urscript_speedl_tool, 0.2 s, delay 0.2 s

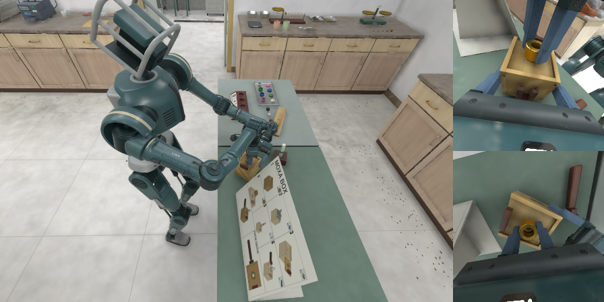R 129 798 676, 0 100 1, -7 -1 100, 33. L 149 841 707, -53 41 -74, -82 -1 58, 93. Base. Camera 894, 2 74 67, 100 -2 0

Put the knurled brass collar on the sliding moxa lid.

speedl(in_tool([-0.001, 0.005, 0.001, 0.00, -0.01, 2.02]), a=5) # right
rq_move(187) # right
speedl(in_tool([0.000, 0.000, 0.000, 0.00, 0.00, 0.00]), a=5) # left
rq_move(53) # left
set_base([0.000, 0.000, 0.00])
